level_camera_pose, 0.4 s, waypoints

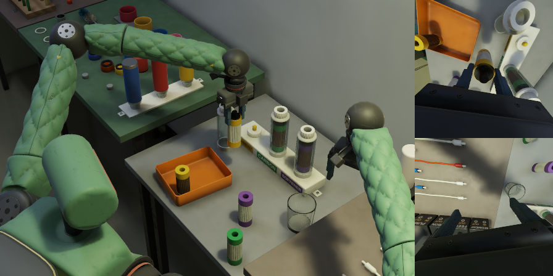R 346 1059 1054, 0 100 0, -81 0 58, 110. L 64 1169 1469, 0 100 -1, 81 1 58, 44. Camera 1292, -1 65 76, 100 2 0
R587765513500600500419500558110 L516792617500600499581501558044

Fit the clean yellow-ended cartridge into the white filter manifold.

L531793644500600500581500558031
